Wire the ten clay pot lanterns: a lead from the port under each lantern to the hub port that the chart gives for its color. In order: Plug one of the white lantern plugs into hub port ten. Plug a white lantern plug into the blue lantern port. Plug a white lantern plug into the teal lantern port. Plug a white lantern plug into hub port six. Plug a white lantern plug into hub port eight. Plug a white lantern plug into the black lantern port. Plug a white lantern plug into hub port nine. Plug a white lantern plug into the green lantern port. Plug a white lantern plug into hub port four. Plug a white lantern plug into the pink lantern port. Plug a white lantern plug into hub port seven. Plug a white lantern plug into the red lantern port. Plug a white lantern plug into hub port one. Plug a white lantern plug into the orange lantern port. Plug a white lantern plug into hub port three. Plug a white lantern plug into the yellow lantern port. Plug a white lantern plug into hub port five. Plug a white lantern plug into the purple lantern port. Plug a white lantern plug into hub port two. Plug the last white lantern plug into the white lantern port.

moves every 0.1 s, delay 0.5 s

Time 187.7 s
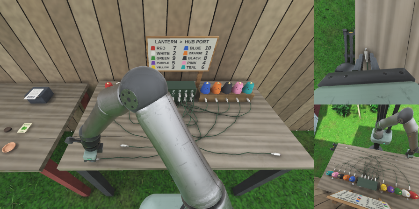C545 R423669322475597497489500599020e494545305 E500546

hold
R500500500
hold
R500498500
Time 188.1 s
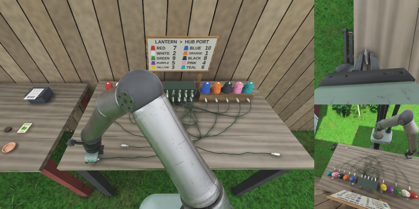C545 R423672322475597497489500599020e493546306 E500546

R500488500
R502477503500501500500
R507470514500506500500
R514468525500512500500
R519470532500516500500
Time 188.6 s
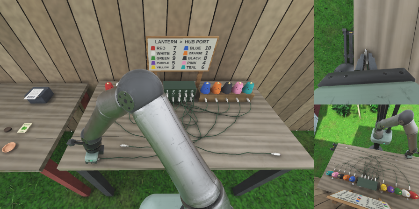C545 R423671322475597497489500599012e494546306 E500546

R520475535500517500500
R521482538500518500500
R521487539500518500500
R521491538500518500500
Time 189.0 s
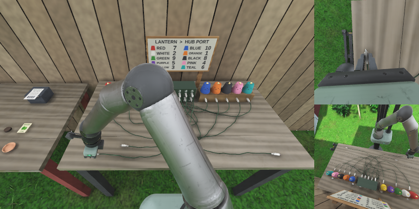C545 R426659328474597500498500600012e501539303 E500546

R521494538500518500500
R522496538500518500500
R522498538500518500500
R521498538500518500500
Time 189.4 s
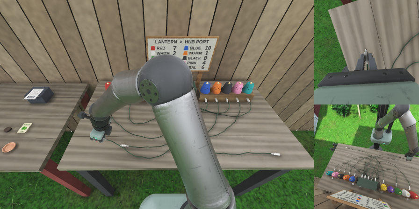C545 R435651344475597506525500597012e507535302 E500546

R521499537500518499500
R521500537500518499500
R521501537501518500500
R521502537501519500500
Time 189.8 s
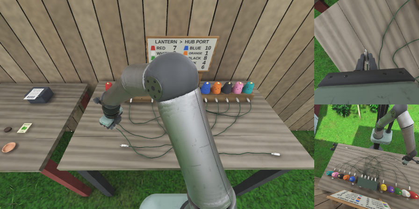C545 R446649363478597513553501585012e509536304 E500546

R521503537500519500500
R521503537500518500500
R522505537501518500500
R521507536501518500500
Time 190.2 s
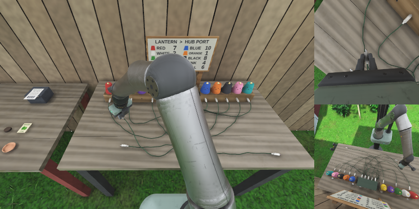C545 R455648377482597518572500569012e509539308 E500546

R519508535500518500500
R519511534500518500500
R519515532500518500500
R516518530501517500500
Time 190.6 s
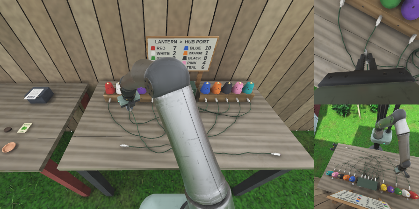C545 R464650393488597523589500546012e507544314 E500546

R512519527501515500500
R507519520500512500500
R503517513500508500500
R500509507501504500500
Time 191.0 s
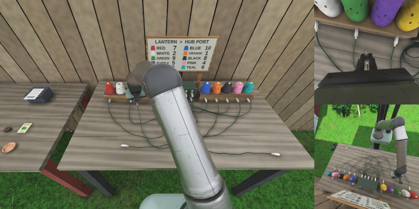C545 R473655408495597524598501520012e505553321 E500546

R499503502
hold
hold
hold
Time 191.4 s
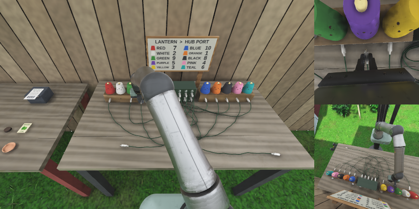C545 R476663417499597525600500501012e502562328 E500546

R500499503499500500500
R500498507498500499500
R500499508
R500500507
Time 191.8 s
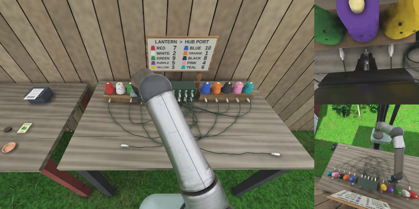C545 R476664418500597526600500500012e501563328 E500546

R500500507
R500500508
R500500510
R500500511
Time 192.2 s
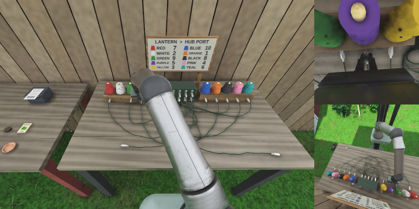C545 R476664420500597524600499500012e501566330 E500546

R500500511
hold
R500500505
R500500502
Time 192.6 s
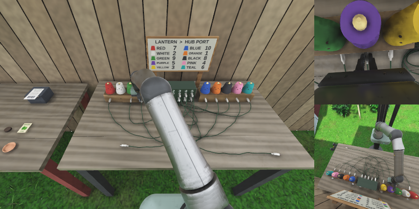C545 R476664423501597523600499500012e501568332 E500546

R500500500
R500500499
hold
hold
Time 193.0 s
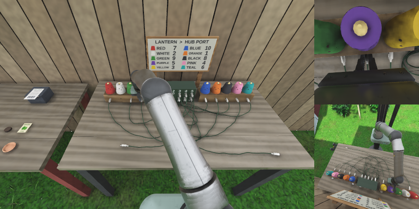C545 R476664423501597523600499500012e502569332 E500546

R500500499499500500510
hold
hold
hold
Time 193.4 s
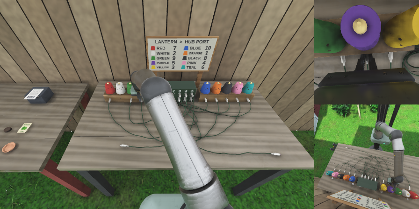C545 R476664423500597524600500500012e502567331 E500546

R500494497
R501483492
R509473487500503500500
R523468482500506500500
R534468480500508500500
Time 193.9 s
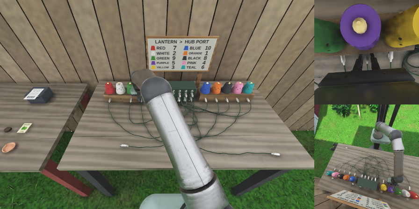C545 R476664422500597524600500500022e502568331 E500546

R541471479500510500500
R545479478500511500500
R548485476500512500500
R550491475499512500500
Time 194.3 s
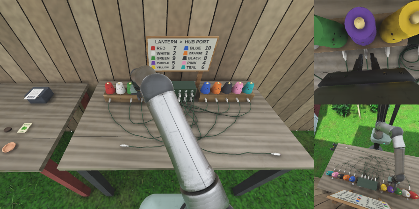C545 R481654417501597524600500496022e504557325 E500546

R550495476499512499500e512481482
R550498476500512499500
R549500475500512500500
R551501475500513500500
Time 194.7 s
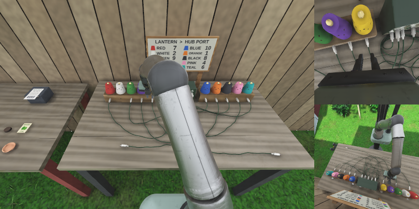C545 R497644408504597524598500482022e512543315 E500546

R551502475500513500500
R550502475499512499500
R550502476499512499500
R550502476500512500500
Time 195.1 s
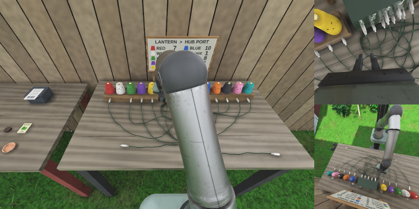C545 R519642397509597523593500464022e518535307 E500546

R549503475500512500500
R550503475500512500500
R550503476500512500500
R550502476500512499500
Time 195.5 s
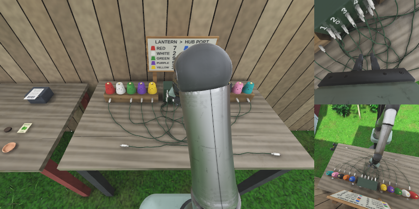C545 R542643386513597521585500447022e525531302 E500546

R550502475500512499500
R550503475500513500500
R550503475500513500500
R549503475499512500500
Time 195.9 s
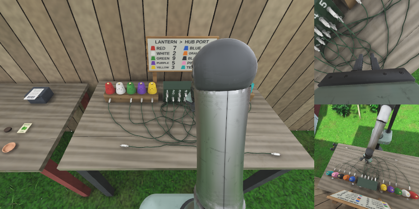C545 R564644375516597518574501432022e532528299 E500546

R550502475499512499500
R551502476500512499500
R550503475500512500500
R550504475500512500500
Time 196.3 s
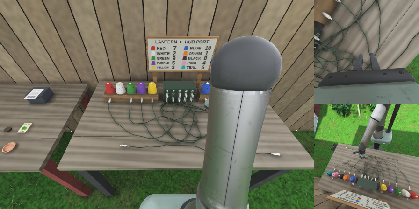C545 R586646364520597515559501419022e539527299 E500546

R549504476500512499500
R549505476500513499500
R549506476500513500500
R549508475500513500500
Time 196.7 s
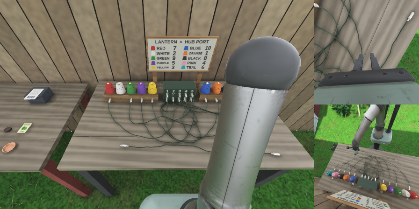C545 R611647351523597510541500409022e548529300 E500546

R549511476500513499500
R547515477500514499500
R544519478500514500500
R535522483500514500500
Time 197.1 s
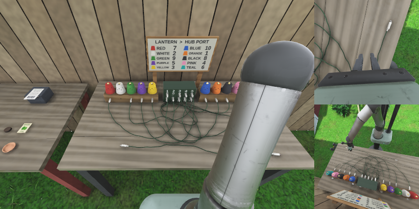C545 R630649342524597506525500403022e559532304 E500546

R520524490500513499500
R508518496500509499500
R502507499500504499500
R500501500
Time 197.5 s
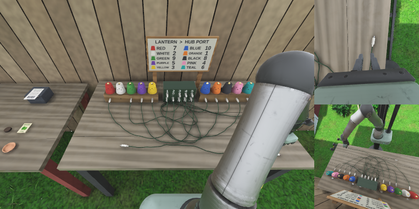C545 R651654331525597501505500400022e572540309 E500546

hold
hold
hold
hold
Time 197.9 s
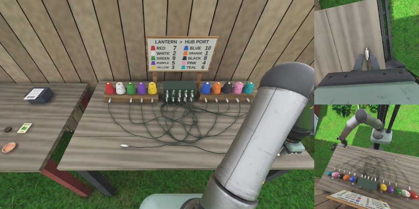C545 R659663327525597496488499401022e577547313 E500546

R500500499
hold
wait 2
R500510500501501500500
R499519500
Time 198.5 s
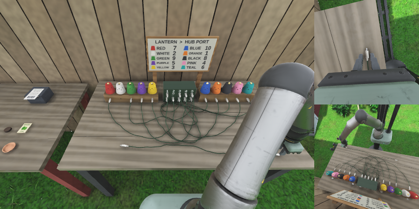C545 R658663327526597496488499401022e577546313 E500546

R499521501
R500517500
R500510500
hold
